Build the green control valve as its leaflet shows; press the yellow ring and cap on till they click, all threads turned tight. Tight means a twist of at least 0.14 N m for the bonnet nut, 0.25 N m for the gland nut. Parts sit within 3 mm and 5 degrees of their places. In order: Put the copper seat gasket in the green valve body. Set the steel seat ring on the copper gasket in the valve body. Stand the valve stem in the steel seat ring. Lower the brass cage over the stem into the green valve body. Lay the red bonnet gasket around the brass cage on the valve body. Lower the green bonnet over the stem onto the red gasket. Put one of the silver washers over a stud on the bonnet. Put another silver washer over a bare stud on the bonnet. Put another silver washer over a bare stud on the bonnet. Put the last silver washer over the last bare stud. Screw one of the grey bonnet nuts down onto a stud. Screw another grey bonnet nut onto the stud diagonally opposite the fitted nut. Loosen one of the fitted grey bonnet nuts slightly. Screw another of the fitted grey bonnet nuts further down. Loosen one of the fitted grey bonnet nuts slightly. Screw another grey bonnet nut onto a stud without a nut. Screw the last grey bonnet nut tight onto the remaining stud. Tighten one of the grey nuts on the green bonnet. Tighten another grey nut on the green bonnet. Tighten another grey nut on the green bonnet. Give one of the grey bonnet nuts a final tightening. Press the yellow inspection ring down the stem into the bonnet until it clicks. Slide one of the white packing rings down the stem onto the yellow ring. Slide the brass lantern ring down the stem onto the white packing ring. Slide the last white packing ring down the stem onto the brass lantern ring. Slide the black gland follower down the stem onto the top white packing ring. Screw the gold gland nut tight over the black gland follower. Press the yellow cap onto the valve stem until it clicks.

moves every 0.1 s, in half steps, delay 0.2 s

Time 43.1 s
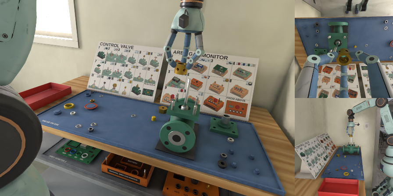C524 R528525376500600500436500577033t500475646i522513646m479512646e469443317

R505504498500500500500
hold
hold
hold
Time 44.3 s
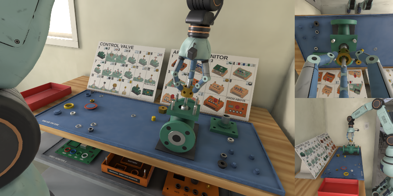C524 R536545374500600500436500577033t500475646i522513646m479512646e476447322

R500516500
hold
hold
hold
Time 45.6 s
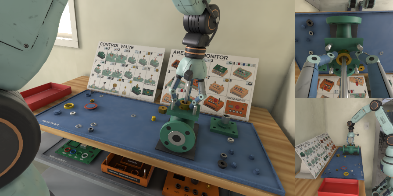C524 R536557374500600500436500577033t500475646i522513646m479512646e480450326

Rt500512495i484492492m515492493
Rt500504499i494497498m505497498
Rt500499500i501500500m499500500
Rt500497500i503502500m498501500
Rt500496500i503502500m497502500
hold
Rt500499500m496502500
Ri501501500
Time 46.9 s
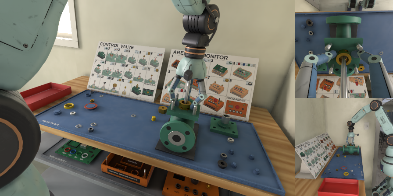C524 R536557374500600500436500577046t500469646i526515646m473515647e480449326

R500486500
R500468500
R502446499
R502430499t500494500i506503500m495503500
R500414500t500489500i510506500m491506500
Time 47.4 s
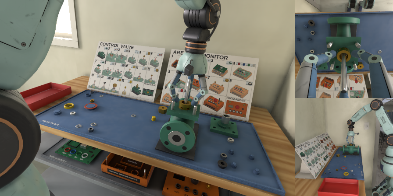C524 R536552374500600500436500577046t500469646i527515646m473515647e479449325

R495406502m492505500
R471422513i505503500
R442452528
R425494538
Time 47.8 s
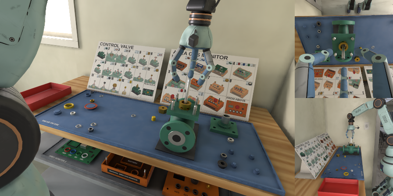C524 R535533375500600501436500577065t500459646i535520647m465520647e473445320

R415528540
R415546540
R417548539
R417548539
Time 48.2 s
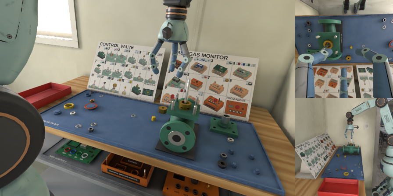C524 R518534383500600500436500577067t500458646i536521647m464521647e467443318

R415548540
R415550540
R415550540500502500500
R417548539
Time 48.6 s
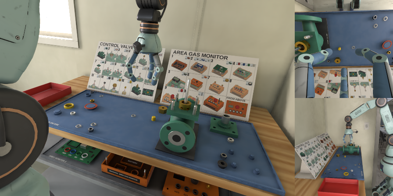C524 R499545391500600500436500577067t500458646i536521647m464521647e464444321

R417548539
R417550539
R418548541
R418548541
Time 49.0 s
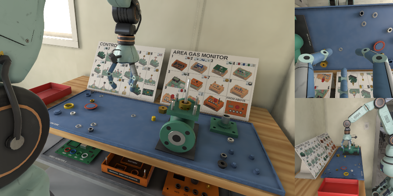C524 R481556400501600500437501578067t500458646i536521647m464521647e462446329

R417550539
R417550539
R417548539
R419546538
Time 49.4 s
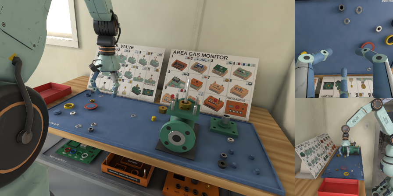C524 R462566409501600499437501578067t500458646i536521647m464521647e458451339

R425544538
R441536531
R456526520
R478512510
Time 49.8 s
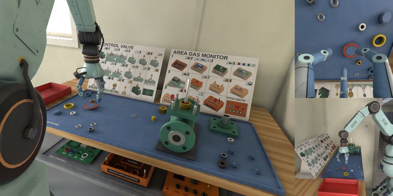C524 R445576418501600500437501577067t500458646i536521647m464521647e451458350

hold
hold
hold
R500514500
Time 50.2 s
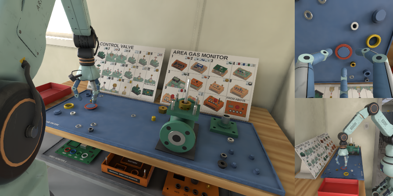C524 R441579420500600500437500578067t500458646i536521647m464521647e449461353

R500530500
R502536499
R502532499
R500524500
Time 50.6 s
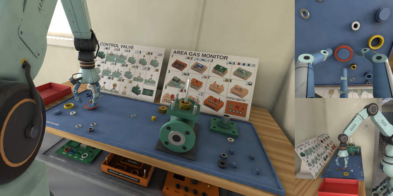C524 R441583420500600500437500577067t500458646i536521647m464521647e449462354

R499518498
R499510498
R500504500
hold
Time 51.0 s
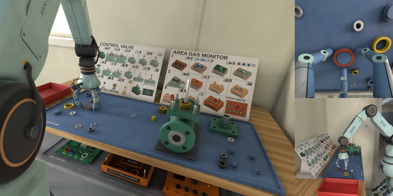C524 R441588419500600500437500577067t500458646i536521647m464521647e449465357

Rt500505500i496498500m505497500
hold
Ri496498500
Rt500505500i496497500m505497500
Ri496497500m505497500
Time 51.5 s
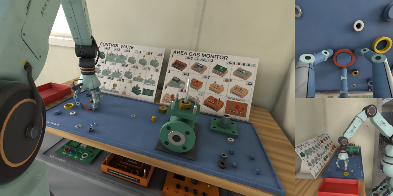C524 R441588419500600500437500577061t500462646i534520647m467519647e449465357

Rt500501500i496497500m505497500
Rt500502500i496498499m504497499
Rt500506498i492496497m507496497
hold
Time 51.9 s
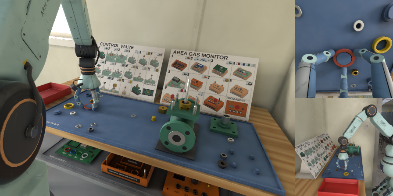C524 R441588419500600500437500577055t500464647i531518647m470517647e449465357

Ri493497498
Rt500505499
hold
hold
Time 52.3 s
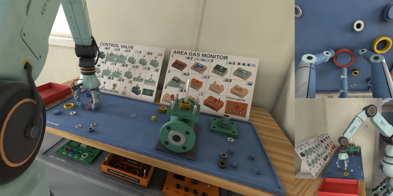C524 R441588419500600500437500577053t500465646i530517646m471517646e449465357

R500490500
R500476500
R504460498
R509448496
R529436487
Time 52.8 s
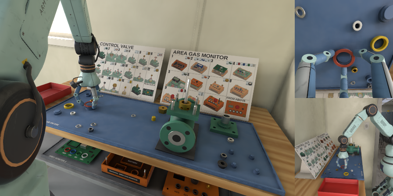C524 R441585419500600500437500577053t500465646i530517646m471517646e449464356

R552430475
R568434465
R576440464
R580446462
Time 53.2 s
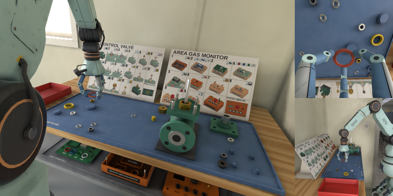C524 R449570415500600501437499578053t500465646i530517646m471517646e452457347

R580450462
R581454462
R585454460
R587456459
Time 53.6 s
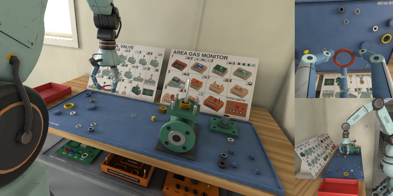C524 R467559407500600501437499577053t500465646i530517646m471517646e458449336

R587458459
R585460460
R583460461i494496499m506495499
R585458460
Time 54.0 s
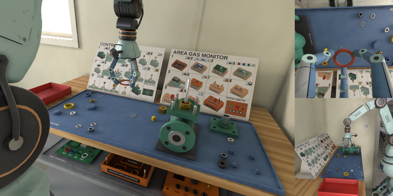C524 R486549398500600501437499577053t500465646i530517646m471517646e461445326

R586460462499498498500
R586460462
R587458459
R587458459
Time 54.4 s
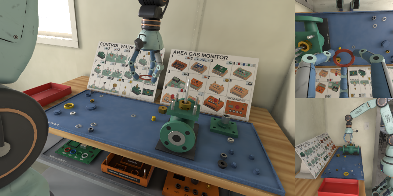C524 R505540389500600501436499577053t500465646i531517647m471516647e464443320

R587460459
R583468461
R580480462500500500500
R562502472
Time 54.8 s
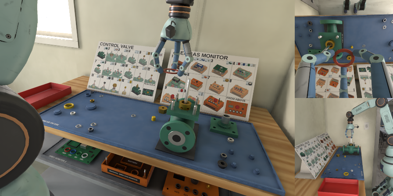C524 R524531379500600500436500577053t500465646i531517647m471516647e467443318

R538522483
R516520493
hold
R500500500499500498500
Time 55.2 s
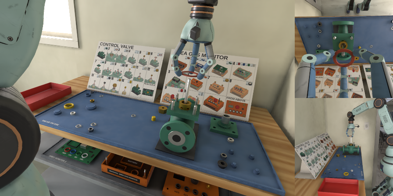C524 R536532374499600501436499577053t500465646i531517647m471516647e473445319

hold
hold
R498526501
R499552503
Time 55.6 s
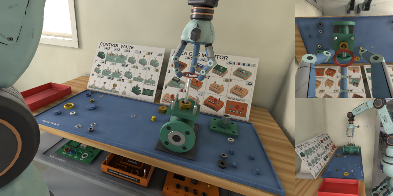C524 R536532374500600500436500577053t500465646i531517647m471516647e473445319

R499570503
R500578500
R500566500
R500544500
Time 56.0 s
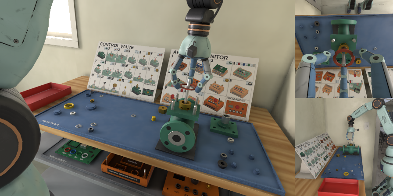C524 R536542374500600500436500577053t500465646i531517647m471516647e475446322

R499522498
hold
hold
R500500500
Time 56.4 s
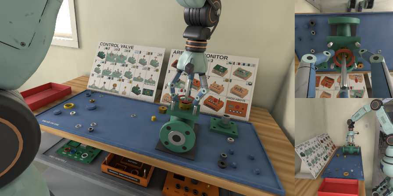C524 R536553374500600500436500577053t500465646i531517647m471516647e478448324

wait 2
R500512500
R500524500
R500526500
R500520500
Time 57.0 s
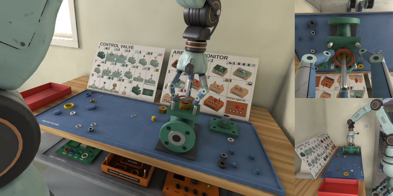C524 R536554374500600500436500577053t500465646i531517647m471516647e479449325

hold
hold
R500500500
hold
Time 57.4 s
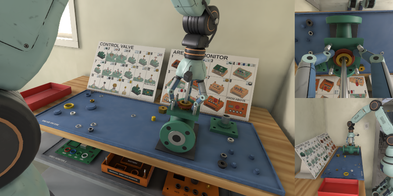C524 R536558374500600500436500577053t500465646i531517647m471516647e480450326

Rt500504499i496497499m505497498
Rt500501500i498499500m502499500
Rt500499500i501501500m499501500
Rt500497500i503502500m497501500
Rt500497500m497501500
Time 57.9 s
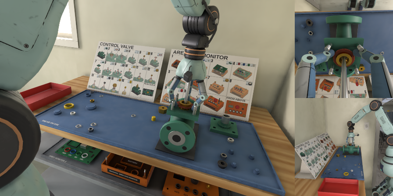C524 R536558374500600500436500577054t500464647i531517647m470517647e480450326

Rm498501500
Rm497502500
Rm498502500
hold
hold
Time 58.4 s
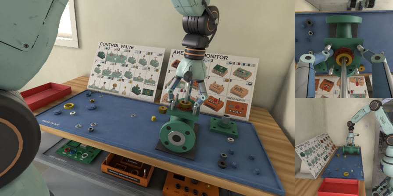C524 R536558374500600500436500577061t500461647i534519647m467518647e480450326

R500486500
R500468500
R500446500
R500430500t500505500i495498500m505497500
R500414500
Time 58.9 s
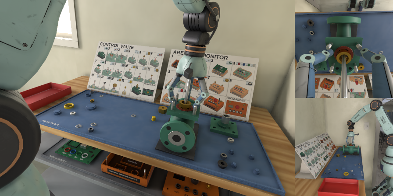C524 R536555374500600500436500577062t500461647i534519647m466520647e479449325

R505404502t500505500i495498500m505497500
R529418511t500505500i495497500m505497500
R557442520t500503500i497498499m504498499
R580486528t500506498i492495497m508495497
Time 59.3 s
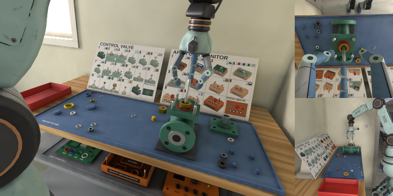C524 R536536374501600500436500577052t500466647i529517647m470517647e474445320

R591520532500502500500t500502499i497498499m503498499
R593540533t500504499i495497499m506497499
R591546532500502500500t500499501i503502501m497502501
R588552531i503502501
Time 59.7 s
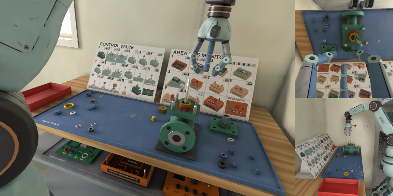C524 R552531380500600500437500577038t500471645i523513645m477513645e485452327

R586560532502502499500t500498501
R578570529i502501501
R567580523501502497500
R552588518
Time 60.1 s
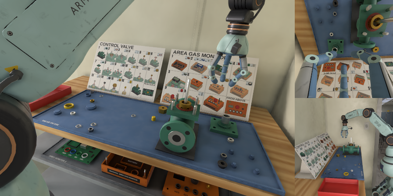C524 R571541387499600500438500578042t500471646i525515646m475515646e502468336

R536588512
R520574506502502499500
R508556503
R501530502
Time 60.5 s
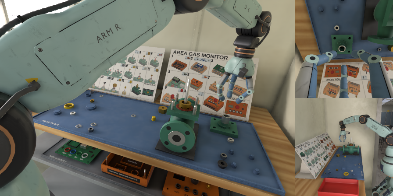C524 R583559390500600500438500579044t500470646i526515647m474515646e513484341

R501510502
hold
R500500500
R500502500
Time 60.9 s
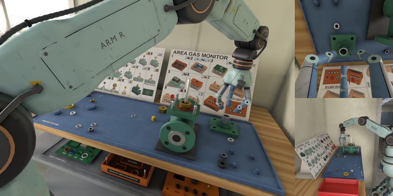C524 R584567391500600500439499579044t500470646i526515647m474515646e514487342

R499518498
R499536498
R501544497
R501542497
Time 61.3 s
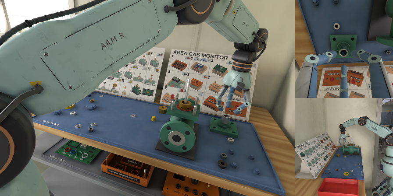C524 R584569391500600501439500579044t500470646i526515647m474515646e514487342

R500532500
R498522501
R500514500
hold
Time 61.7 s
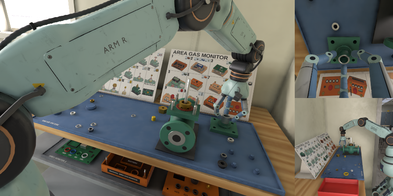C524 R584577391500600501439499579044t500470646i526515647m474515646e516490343

hold
Rt500505500i496497500m503498500
hold
Rt500505500i496497500m503498500
Rt500505500i495498500m503498500
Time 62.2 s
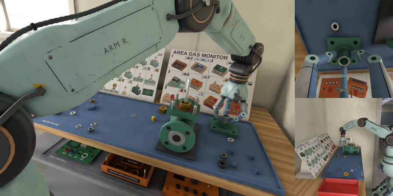C524 R584579390500600501439499579043t500471646i526515647m474515646e516491343

Rt500505500i495498500m503498500
Rt500505500i495498500m503498500
Rt500499500i495497500m504498500
Rt500499500i500499500
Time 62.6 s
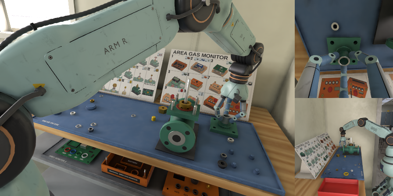C524 R584579390500600501439499579030t500478647i520512647m479512646e516491343

Rt500501499i498499499m500501500
Rt500515494i483490490m515492492
R500500500t500525487i471483480m527485482
Rt500522489i473484482m525485484
Rt500524487i470483479m528484481
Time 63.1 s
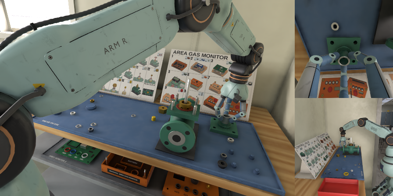C524 R584579390500600501439499579026t500479646i518510647m482511646e516491343

R501498502500498500500
Rt500525486i468483477m529483479
Rt500528483i465481473m533481475
Rt500530481i462480469m536480471
R501496502t500532480i461479467m537479469
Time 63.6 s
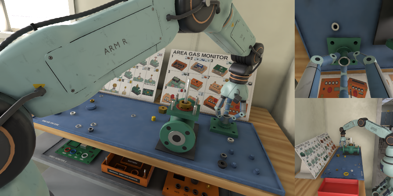C524 R584579390500600500438500579023t500481646i517509646m482510645e516491343

R501486502
R499474503t500531480
R500452500
R499432498
R499404498
R497390499
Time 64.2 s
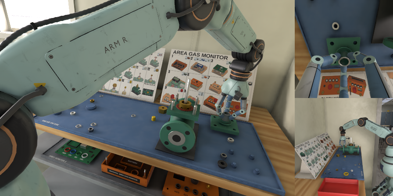C524 R584575391500600500438500579022t500482645i517509646m482510645e515489343

R494390496
R487390495
R474392492500498500500i460481467m538480469
R461394487
